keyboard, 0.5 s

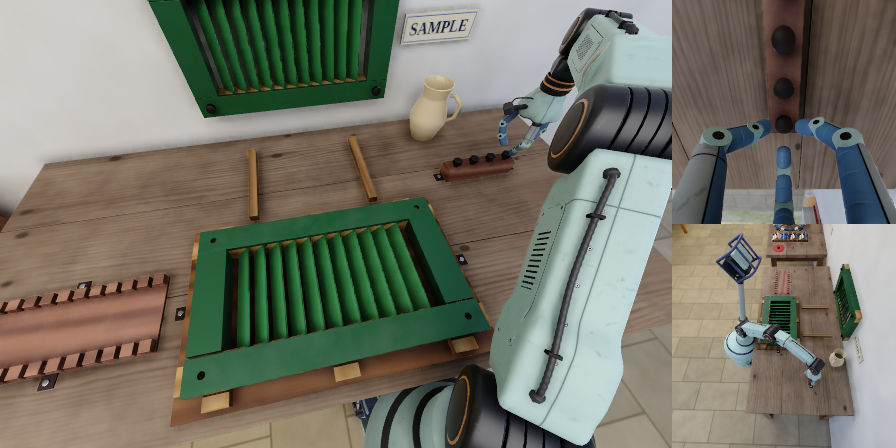R 483 443 556, 0 100 0, 33 0 95, 32, tips 0 -24 146, 20 12 147, -21 12 146. Base. Head -11 56. Camera 517, 0 83 56, 100 0 0

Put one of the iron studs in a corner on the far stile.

> f24
